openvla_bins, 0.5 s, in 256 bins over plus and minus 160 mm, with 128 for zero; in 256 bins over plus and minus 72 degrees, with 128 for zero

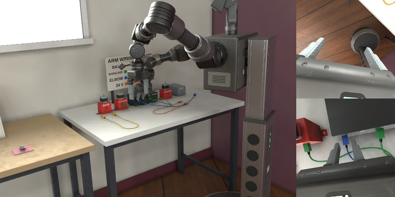R -54 -4 2180, -24 76 60, 81 -19 56, 31. L -43 -21 1508, 4 96 26, 55 -24 80, 110. Base. Camera 636, -4 -96 -26

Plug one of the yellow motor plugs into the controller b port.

175 106 77 126 83 115 72 128 128 128 128 128 128 255 128 128 128
